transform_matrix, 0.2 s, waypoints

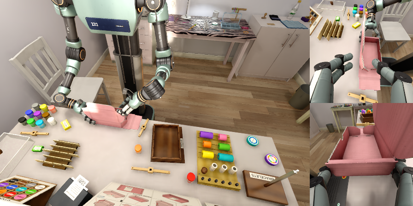R 361 -95 25, 0 90 -44, 100 0 0, 115, tips 0 -66 146, 12 66 147, -12 66 147. L 426 127 214, -3 -73 -69, -100 0 4, 42, tips 0 32 146, 12 -27 147, -12 -27 147. Base. Camera 905 373 817, -66 -10 -74, -16 99 1
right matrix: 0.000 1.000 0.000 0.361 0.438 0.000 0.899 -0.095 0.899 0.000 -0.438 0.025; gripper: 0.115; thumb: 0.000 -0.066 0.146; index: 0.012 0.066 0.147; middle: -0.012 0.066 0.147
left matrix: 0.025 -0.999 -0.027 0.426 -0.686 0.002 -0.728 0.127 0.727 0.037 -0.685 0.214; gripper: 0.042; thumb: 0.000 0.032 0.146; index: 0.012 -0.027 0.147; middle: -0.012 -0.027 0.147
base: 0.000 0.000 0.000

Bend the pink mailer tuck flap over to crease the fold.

right matrix: -0.003 1.000 0.002 0.360 0.442 0.000 0.897 -0.095 0.897 0.003 -0.442 0.025; gripper: 0.100; thumb: 0.000 -0.042 0.150; index: 0.012 0.047 0.150; middle: -0.012 0.047 0.150
left matrix: 0.025 -0.999 -0.027 0.426 -0.686 0.002 -0.728 0.124 0.727 0.037 -0.685 0.214; gripper: 0.035; thumb: 0.000 0.027 0.146; index: 0.012 -0.026 0.147; middle: -0.012 -0.026 0.147
